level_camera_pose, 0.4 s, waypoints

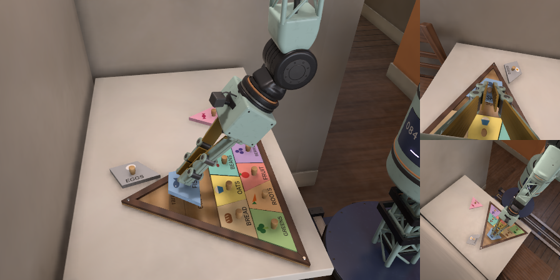R -49 606 594, -59 80 -10, -18 -1 98, 14. Camera 698, 0 65 76, 100 0 0
R488651399441580490482499598014

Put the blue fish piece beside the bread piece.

R497655391442580485475500597000
